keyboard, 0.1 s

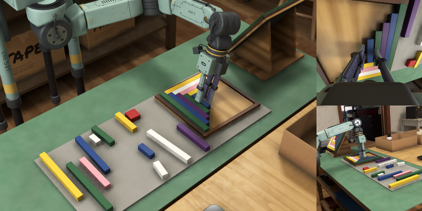R 143 923 1106, -20 97 -17, -76 -26 -60, 24. Base. Camera 1769, 0 66 75, 100 0 0

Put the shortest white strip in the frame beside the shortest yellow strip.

> a2 s1 x1
